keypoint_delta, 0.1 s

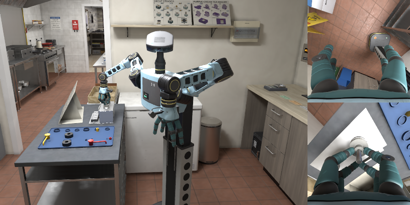R -403 659 2002, -1 100 -1, -55 -1 -84, 16, tips 19 -15 131, 19 17 131, -19 6 128, -19 -6 128. L 61 452 941, 0 100 0, -55 0 83, 112, tips 19 66 131, 19 -66 131, -19 -66 131, -19 66 131. Base. Camera 820, 0 31 95, 100 -1 0

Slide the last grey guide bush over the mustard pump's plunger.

R500504499492500489508500513t500511496i500483493m500494498r500506498 L500500500 B500500500
